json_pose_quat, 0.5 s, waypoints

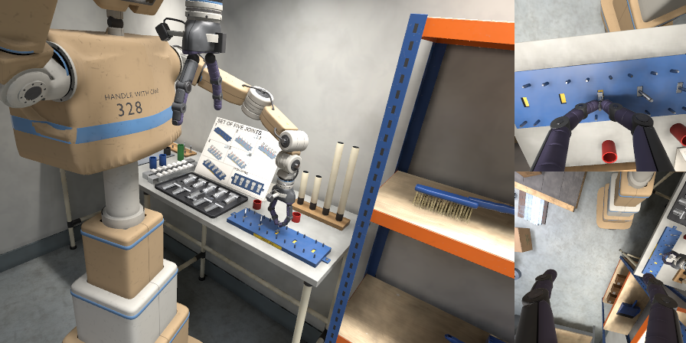R 364 -188 532, 0 0 -100, 0 100 0, 126, tips 0 -74 146, 0 74 147. L 445 273 59, -1 0 -100, -94 35 1, 1, tips 0 9 146, 0 -9 146. Base. Camera 651 -714 670, -27 88 -39, 94 34 10
{"right": {"position": [0.364, -0.188, 0.532], "rotation": [0.001, 0.000, -1.000, 0.000], "gripper": 0.126, "thumb": [0.000, -0.074, 0.146], "index": [0.000, 0.074, 0.147]}, "left": {"position": [0.445, 0.273, 0.059], "rotation": [0.002, 0.572, -0.820, -0.002], "gripper": 0.001, "thumb": [0.000, 0.009, 0.146], "index": [0.000, -0.009, 0.146]}, "base": [0.000, 0.000, 0.000]}

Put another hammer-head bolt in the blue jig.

{"left": {"position": [0.445, 0.273, 0.052], "rotation": [0.002, 0.571, -0.821, -0.002], "gripper": 0.000, "thumb": [0.000, 0.002, 0.142], "index": [0.000, 0.002, 0.142]}}
